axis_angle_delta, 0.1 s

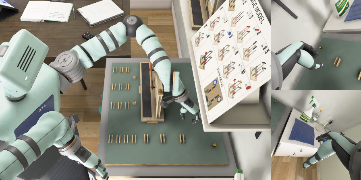R 430 -54 282, 0 0 -100, 100 0 0, 81, tips 13 -10 103, 18 89 104, 3 90 105. L 574 378 131, -1 -1 -100, -99 -14 1, 26, tips 12 -20 105, 17 -59 105, 3 -59 106. Base. Camera 746 -316 1106, -34 56 -76, 85 53 0

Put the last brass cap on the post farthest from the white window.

right position: 0.0 0.0 0.0; rotation: 0.52 0.85 -0.03 0.1
left position: 4.3 0.3 -3.5; rotation: 0.08 -0.13 -0.99 2.8; gripper: 2.6; thumb: 0.0 0.0 0.0
base: 0.0 0.0 0.0
